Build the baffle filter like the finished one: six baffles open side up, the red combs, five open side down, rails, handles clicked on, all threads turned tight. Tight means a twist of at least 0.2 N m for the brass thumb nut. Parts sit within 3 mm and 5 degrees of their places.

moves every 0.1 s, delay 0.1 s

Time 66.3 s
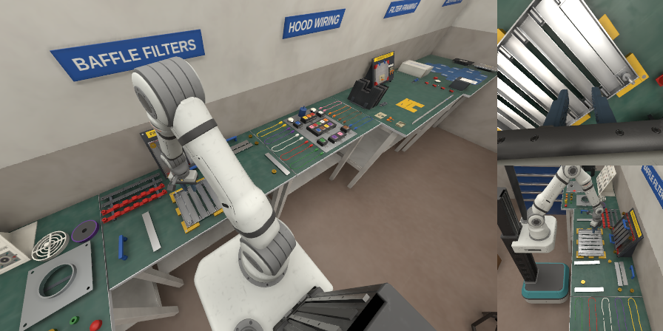C550 R426674356500600501400500508032e465537322

R450501492500520500500
R451501491500520500500
R451501491500520501500
R451501491500520501500
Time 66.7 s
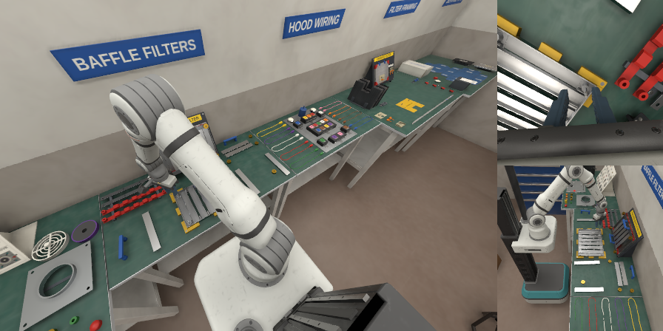C550 R405674352501600500407501536032e454543319

R451501491500520500500
R450501491500519500500
R450501491500519501500
R451501492500520501500
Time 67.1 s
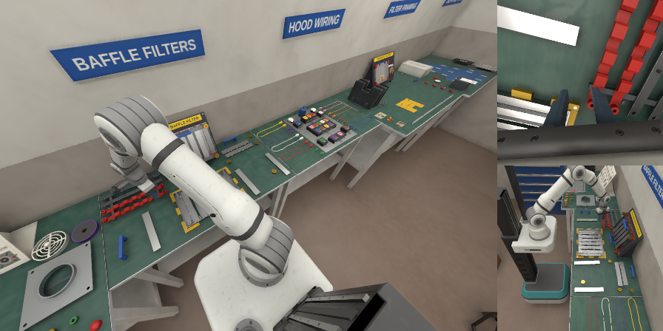C550 R384675348501600500421500561032e444551317

R452501492500520500500
R456501492500517500500
R466500493500513501500
R480500496500508501500
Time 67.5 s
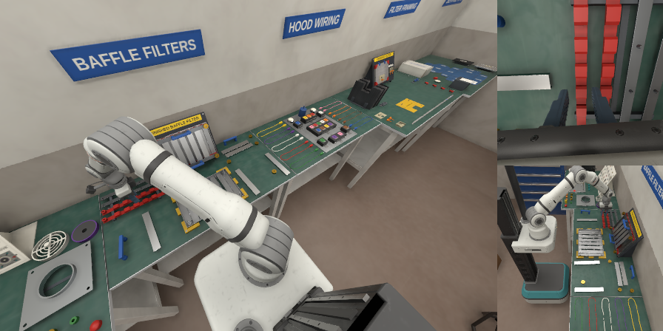C550 R365675345501600500440500580032e434561314

R491500499500504501500
R498500500
hold
hold
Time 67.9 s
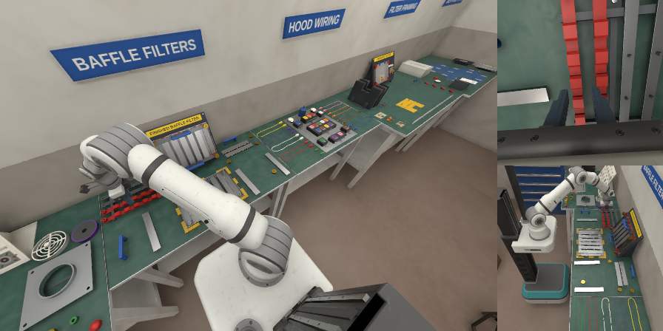C550 R361675344500600500445500583032e432565314

hold
R501507498
R503514496
R503523496
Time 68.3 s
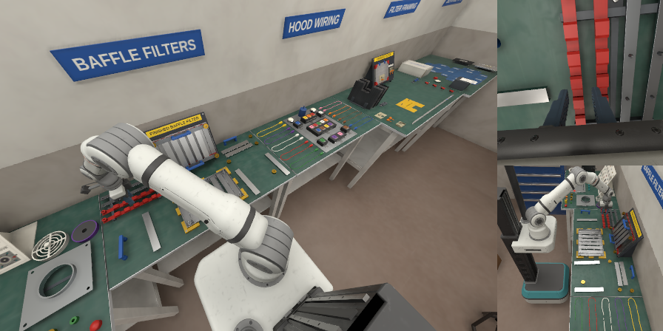C550 R361677344500600500444500583032e431565314

R502526497
R501523499
R501515499
R500507500
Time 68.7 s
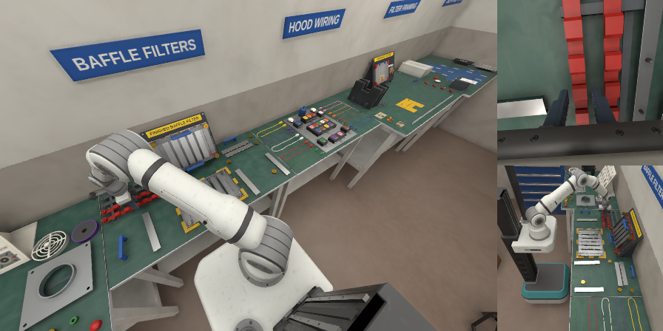C550 R362687343500600500444500583032e429570314

hold
hold
R501499500500500500480
hold
R500499500
